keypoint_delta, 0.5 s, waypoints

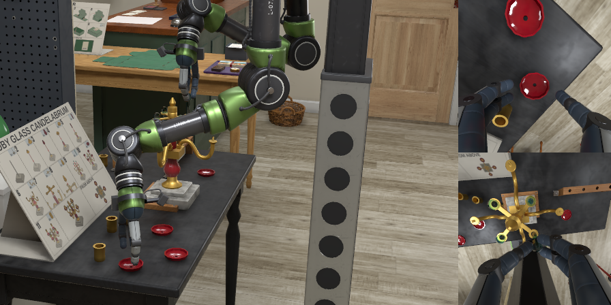R -98 446 1822, 2 100 9, 21 -9 97, 8, tips 0 -11 145, 12 13 146, -12 14 146. L -196 704 1391, 0 100 0, 30 0 -95, 65, tips 0 42 146, 12 -41 147, -12 -40 147. Base. Camera 1491, 1 32 95, 100 -3 0

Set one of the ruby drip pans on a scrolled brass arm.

R501543501502499507498500492t500506498i500495498m500495498 L500500500501500496499500504t500501499i500499500m500500500 B500500500
